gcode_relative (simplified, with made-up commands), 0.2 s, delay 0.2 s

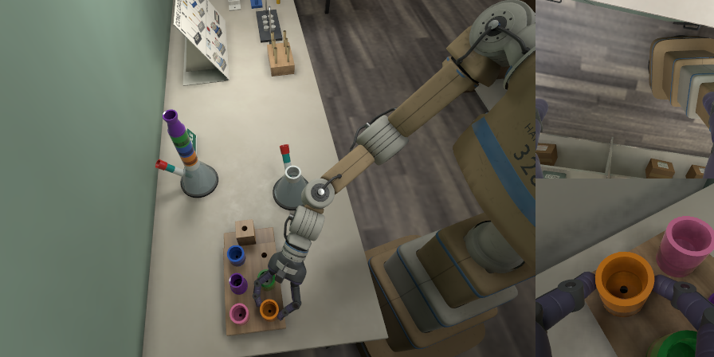R 580 -65 63, 59 51 -63, 65 -76 0, 44, tips 0 -31 146, 0 30 146. L 335 466 528, 0 0 -100, 0 -100 0, 126, tips 0 75 146, 0 -74 147. Base. Camera 594 71 888, -14 -51 -85, -94 34 -5

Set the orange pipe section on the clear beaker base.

T1 G91 G1 X0.4 Y0.0 Z7.9 A0.0 B0.0 C0.0 S25.1
T1 M100 (thumb) 0.0 7.2 -3.0
T1 M100 (index) 0.0 -9.7 -4.3
